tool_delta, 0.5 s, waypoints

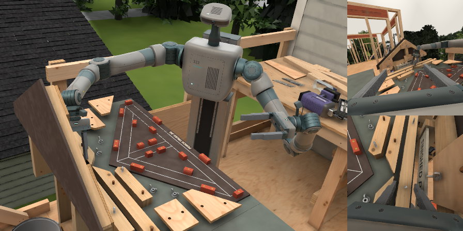R -325 921 1188, 17 89 -41, -80 -12 -59, 62. L 361 679 1160, -99 8 -11, -12 -1 99, 128. Base. Camera 977, 5 49 87, 100 -9 0

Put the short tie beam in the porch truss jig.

R484498537 L500500500500500500500 B500500500
